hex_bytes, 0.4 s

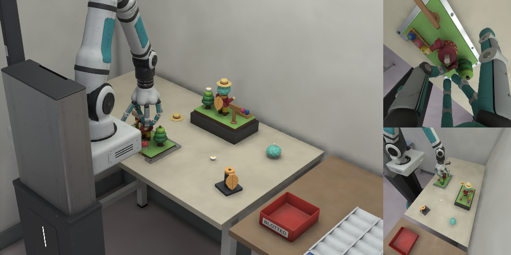R -152 1063 1818, 0 100 -4, 69 -3 -72, 18, tips 0 -17 146, 95 -31 143, 10 14 146, -10 14 146, -100 -33 140. Base. Camera 1176, 1 51 86, 100 -2 0

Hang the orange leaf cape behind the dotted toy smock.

7FB8007C0800800800DF48007F380B89A7D37898008008008008008007A27E57B6800800800
